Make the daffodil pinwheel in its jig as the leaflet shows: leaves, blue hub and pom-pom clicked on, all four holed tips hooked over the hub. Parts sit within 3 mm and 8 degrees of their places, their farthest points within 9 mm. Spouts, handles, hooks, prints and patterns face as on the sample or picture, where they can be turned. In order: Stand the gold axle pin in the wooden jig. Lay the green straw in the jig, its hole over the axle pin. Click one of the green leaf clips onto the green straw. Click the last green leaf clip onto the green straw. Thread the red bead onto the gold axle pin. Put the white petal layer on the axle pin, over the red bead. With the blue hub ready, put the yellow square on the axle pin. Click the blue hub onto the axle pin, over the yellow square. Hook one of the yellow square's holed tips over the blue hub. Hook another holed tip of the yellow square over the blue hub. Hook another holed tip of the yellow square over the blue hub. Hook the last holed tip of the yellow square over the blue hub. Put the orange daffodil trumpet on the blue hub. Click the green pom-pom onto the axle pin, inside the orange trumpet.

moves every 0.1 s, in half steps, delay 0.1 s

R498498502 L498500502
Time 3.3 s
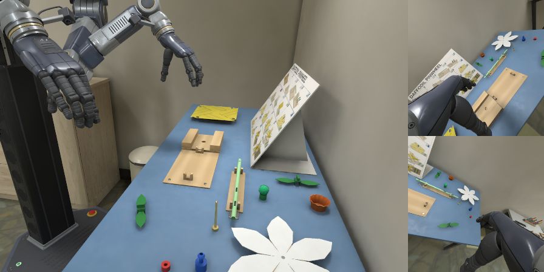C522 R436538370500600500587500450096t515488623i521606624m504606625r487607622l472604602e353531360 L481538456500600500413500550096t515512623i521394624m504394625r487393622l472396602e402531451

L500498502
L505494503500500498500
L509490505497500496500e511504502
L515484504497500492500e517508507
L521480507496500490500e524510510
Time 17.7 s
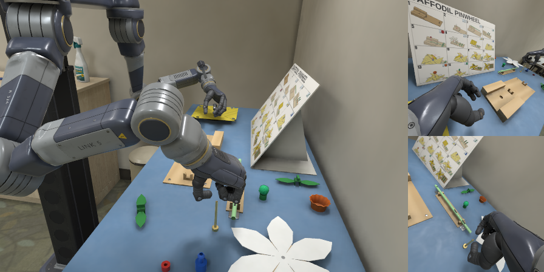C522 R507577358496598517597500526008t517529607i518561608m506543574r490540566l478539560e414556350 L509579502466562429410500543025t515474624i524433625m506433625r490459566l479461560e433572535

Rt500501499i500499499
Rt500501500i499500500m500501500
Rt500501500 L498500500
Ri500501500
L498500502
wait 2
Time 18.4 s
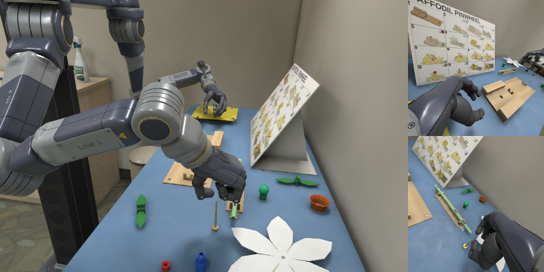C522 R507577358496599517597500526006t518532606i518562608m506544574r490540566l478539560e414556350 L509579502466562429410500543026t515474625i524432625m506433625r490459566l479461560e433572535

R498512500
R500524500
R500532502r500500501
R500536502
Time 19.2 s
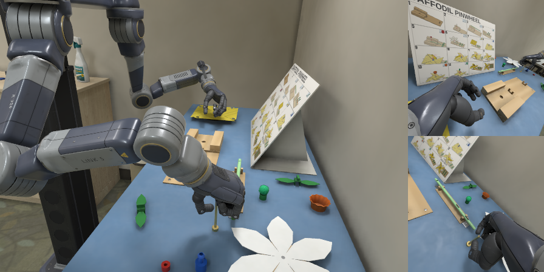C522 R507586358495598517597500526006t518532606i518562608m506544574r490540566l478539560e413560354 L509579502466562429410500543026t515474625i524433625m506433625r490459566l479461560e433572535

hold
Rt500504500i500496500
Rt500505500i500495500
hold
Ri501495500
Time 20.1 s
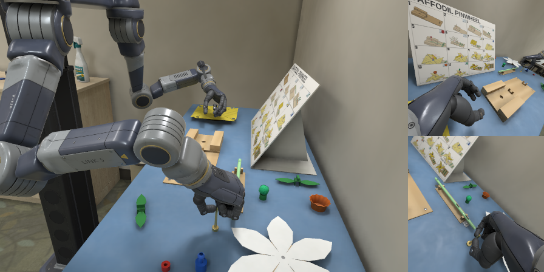C522 R507586358496599517597500526000t518537607i519554608m506544574r490540566l478539560e413560354 L509579502466562429410500543026t515474625i524432625m506433625r490459566l479461560e433572535

Rt500502498i500498499m500500497r500500497l501500498
Rt500502499
Rm500500498r500501498l500500498
hold
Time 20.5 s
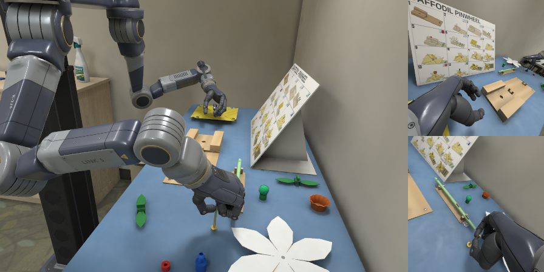C522 R507586358495599517597500526000t517536606i519553608m507544572r490540564l479540558e413560354 L509579502466562429410500543026t515474625i524432625m506433625r490459566l479461560e433572535

hold
R498490500
R498478500
R499460504
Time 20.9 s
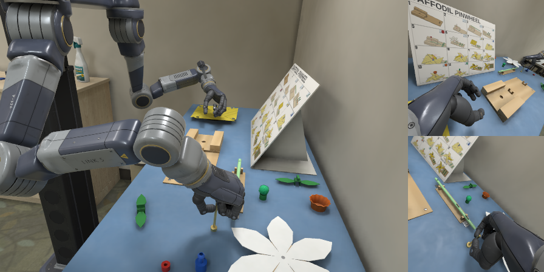C522 R507585358495598517597500526000t517536606i519553608m507544571r490541563l479540557e413559353 L509579502466562429410500543026t515474625i524433625m506433625r490459566l479461560e433572535

R499446514e508480478
R497452547e508488488
R495468580e509504504
R493482595e511514514
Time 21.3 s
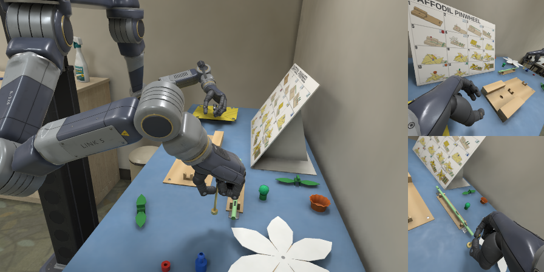C522 R507576363496599516597500526000t517536606i519553608m507544571r490541563l479540557e414557351 L509579502466562429410500543026t515474625i524432625m506433625r490459566l479461560e433572535

R494490599e512516520
R494494599e516514521
R494498599e520514521
R494498599e524514520
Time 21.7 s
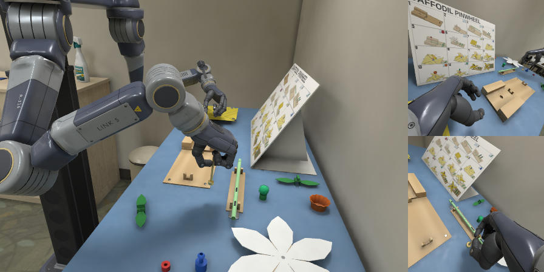C522 R506573385495599516597500526000t517536606i519553608m507544571r490541563l479540557e417560355 L509579502466562429410500543026t515474625i524432625m506433625r490459566l479461560e433572535

R494498599e530510519
R494498599e536508518
R494498599e542506519
R492498599e547504522
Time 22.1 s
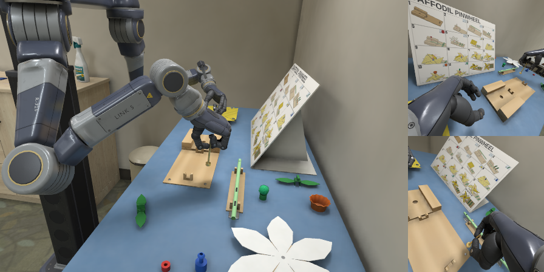C522 R505573410495599516597500526000t517536606i519553608m507544571r490541563l479540557e426563360 L509579502466562429410500543026t515474625i524432625m506433625r490459566l479461560e433572535

R492498599502500500500e551500525
R494498599
R494498599
R494498597
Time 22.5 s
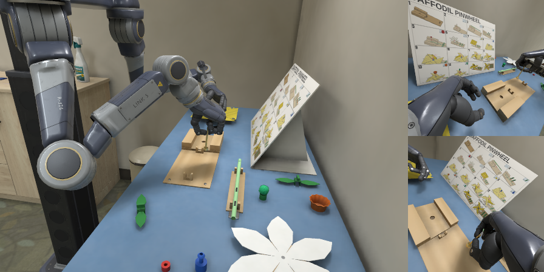C522 R504573429495598517597500526000t517536606i519553608m507544571r490541563l479540557e435563364 L509579502466562429410500543026t515474625i524432625m506433625r490459566l479461560e433572535

R494498597
R494500597e567482544
R493504595
R494520578
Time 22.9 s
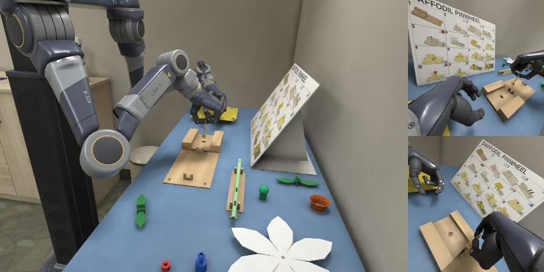C522 R503573454495598517597500526000t517536606i519553608m507544571r490541563l479540557e453560377 L509579502466562429410500543026t515474625i524432625m506433625r490459566l479461560e433572535

R495536558
R495536529
R497526507
R498514498
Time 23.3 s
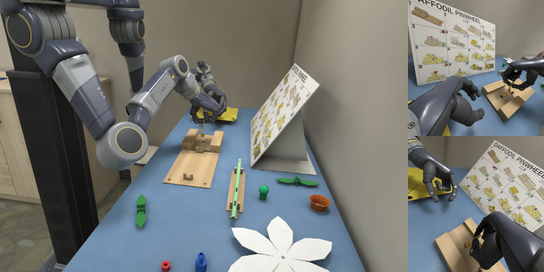C522 R502580465495598517597500526000t517536606i519553608m507544571r490541563l479540557e453562381 L509579502466562429410500543026t515474625i524432625m506433625r490459566l479461560e433572535

R498504498500500500500
hold
hold
hold
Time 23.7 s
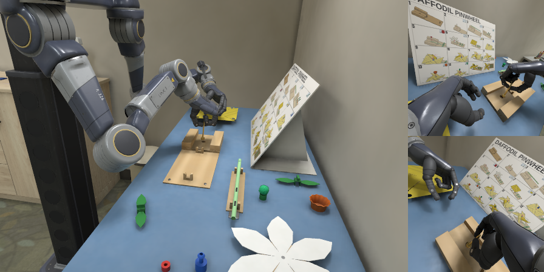C522 R502581465495598517597500526000t517536606i519553608m507544571r490541563l479540557e453562382 L509579502466562429410500543026t515474625i524432625m506433625r490459566l479461560e433572535

hold
R499498496
hold
hold
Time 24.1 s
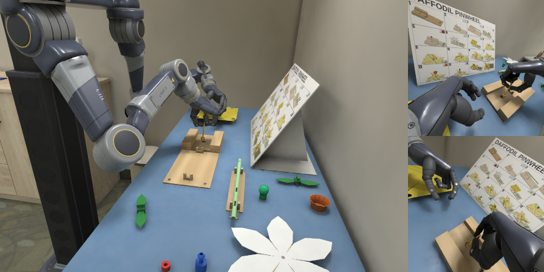C522 R502581464495598517597500526000t517536606i519553608m507544571r490541563l479540557e452562381 L509579502466562429410500543026t515474625i524432625m506433625r490459566l479461560e433572535

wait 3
R498498498
hold
hold
R498502498499500494500
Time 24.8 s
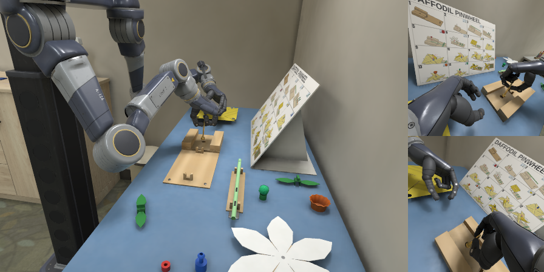C522 R502581464495598517597500526000t517536606i519553608m507544571r490541563l479540557e453562381 L509579502466562429410500543026t515474625i524432625m506433625r490459566l479461560e433572535

R498504500498500490500
R498508500500500490500
R498510498500500490500
R498512498e491502494
